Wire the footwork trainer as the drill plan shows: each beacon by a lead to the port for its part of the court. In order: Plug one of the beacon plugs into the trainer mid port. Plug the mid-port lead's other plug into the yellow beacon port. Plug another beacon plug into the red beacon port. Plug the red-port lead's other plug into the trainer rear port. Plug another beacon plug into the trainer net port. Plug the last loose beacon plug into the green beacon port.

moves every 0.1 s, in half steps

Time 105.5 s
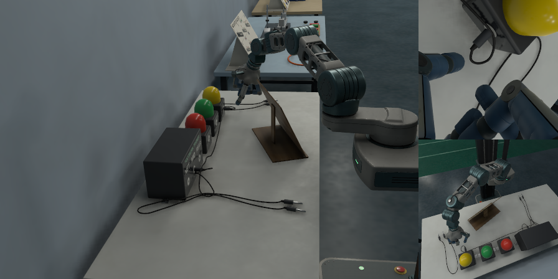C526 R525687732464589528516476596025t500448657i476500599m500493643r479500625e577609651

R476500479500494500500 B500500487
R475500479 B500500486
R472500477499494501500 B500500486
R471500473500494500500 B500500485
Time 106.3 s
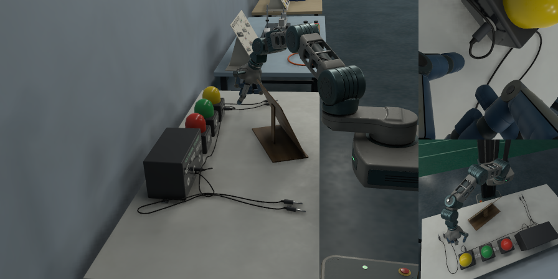C526 R527687733464589529517476596025t500448657i476500599m500493643r479500625e578608653

R463498470500494500500 B500500482
R464498469500492500500 B500500481
R462500468500492500500 B500500480
R461500466500492500500e480504480 B500500480
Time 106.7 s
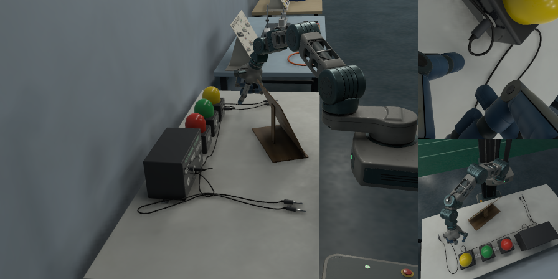C526 R528687734464589529517476596025t500448657i476500599m500493643r479500625e579607653

R457500464500492500500 B500500480
R456500462500492500500 B500500479
R455500463500492500500 B500500479
R456500464500492500500 B500500478
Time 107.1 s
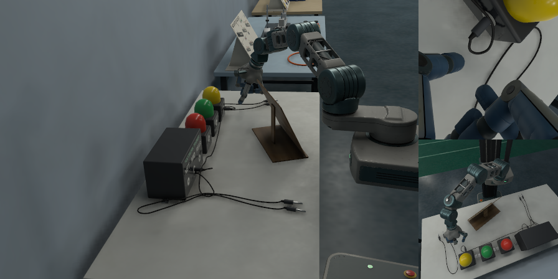C526 R528687734464589529518476595025t500448657i476500599m500493643r479500625e579606653

R453500461500492500500 B500500478
R453500462500492500500 B500500477
R451500460500490500500 B500500477
R452500459500490500500 B500500477
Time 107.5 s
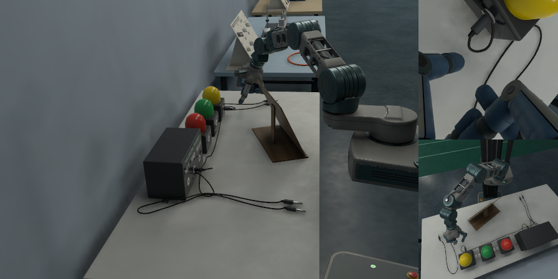C526 R529687735464589529518476595025t500448657i476500599m500493643r479500625e579605654

R450500457500490500500 B500500477
R449500458500490500500 B500500476
R449500459500490500500 B500500476
R449500458500490500500 B500500476
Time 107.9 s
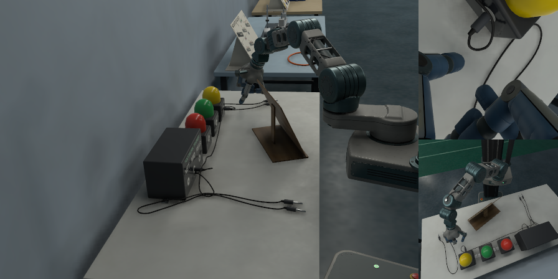C526 R529687735465589529518476595025t500448657i476500599m500493643r479500625e580604655

R447498457499490502500 B500500475
R447498456500490500500 B500500475
R448500458498490499500e476502475 B500500475
R444500455498490499500 B500500475
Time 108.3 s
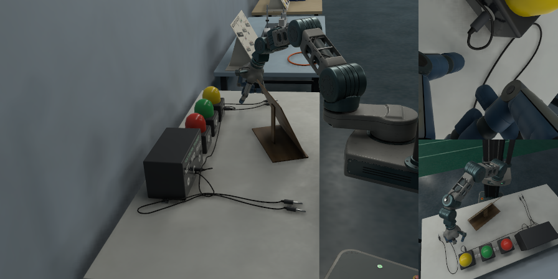C526 R530687736465589529518476595025t500448657i476500599m500493643r479500625e580603656

R446500455500490500500 B500500475
R446500454500490500500 B500500475
R445500453500490500500 B500500475
R445500455500490500500 B500500474
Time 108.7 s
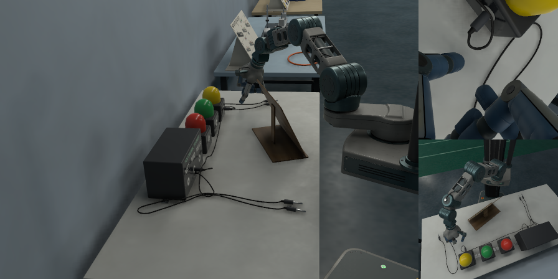C526 R530687735465589529518476595025t500448657i476500599m500493643r479500625e581603656

R446500456500490500500 B500500475
R445500455500490500500 B500500475
R445500454500490500500 B500500475
R444500455500490500500 B500500474
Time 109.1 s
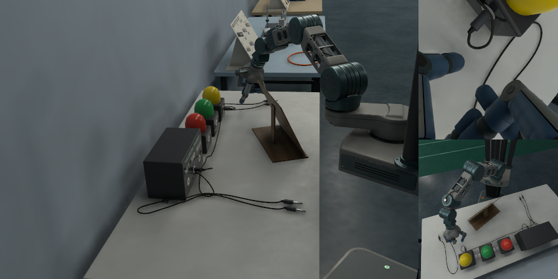C526 R530687736465589529519476595025t500448657i476500599m500493643r479500625e581601657

R445500457500490500500 B500500475
R445500456500488500500e474502475 B500500475
R444500453500488500500e474502474 B500500476
R446500454500490500500e473502474 B500500476
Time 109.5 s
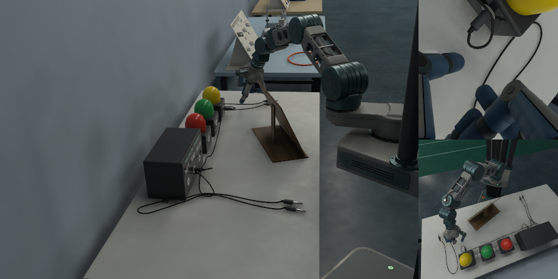C526 R530687736465589529518476595025t500448657i476500599m500493643r479500625e582601657

R447500456500490500500 B500500476
R448500457500490500500 B500500476
R447500458500490500500 B500500476
R446500457500490500500 B500500477
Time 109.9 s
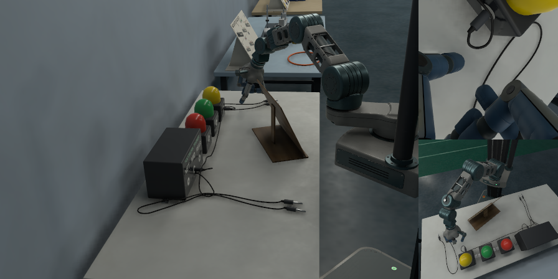C526 R530687736465589529518476595025t500448657i476500599m500493643r479500625e582601658

R448500458500490500500 B500500477
R449498457500490500500 B500500477
R450498460500492500500 B500500477
R451498461500492502500 B500500478
